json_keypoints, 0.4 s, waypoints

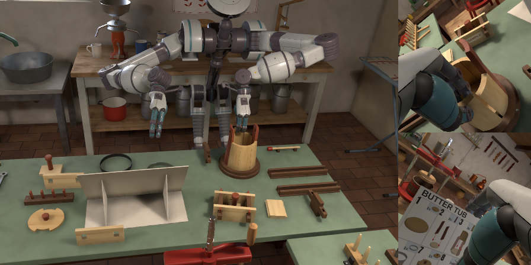R 777 -431 312, 39 -13 -91, 90 -15 40, 119, tips 21 -14 152, 30 130 154, 6 130 154. L 588 -6 189, -2 2 -100, -100 4 2, 7, tips 21 -43 153, 33 -72 154, 9 -70 155. Base. Camera 2053 -515 1121, -83 17 -54, 17 98 5
{"right": {"points": [730.5, -415.2, 421.8, 714.0, -420.8, 284.2, 839.6, -441.1, 340.2], "thumb": [21.4, -13.6, 151.9], "index": [29.9, 129.6, 153.6], "middle": [5.8, 130.3, 154.5]}, "left": {"points": [590.1, -7.8, 309.3, 574.2, -5.4, 189.5, 601.7, -6.6, 189.0], "thumb": [21.4, -42.9, 152.5], "index": [33.0, -71.7, 154.2], "middle": [9.4, -69.9, 154.7]}, "base": [0.0, 0.0, 0.000]}

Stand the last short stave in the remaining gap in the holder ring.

{"right": {"points": [730.4, -415.1, 421.9, 714.0, -420.6, 284.3, 839.5, -441.0, 340.3], "thumb": [21.2, -13.5, 151.9], "index": [30.0, 129.5, 153.6], "middle": [5.7, 130.2, 154.5]}, "left": {"points": [598.9, -8.3, 304.2, 587.5, -6.1, 184.3, 607.5, -7.3, 184.1], "thumb": [21.9, -64.0, 144.7], "index": [31.5, -61.5, 150.5], "middle": [8.1, -58.2, 149.5]}}
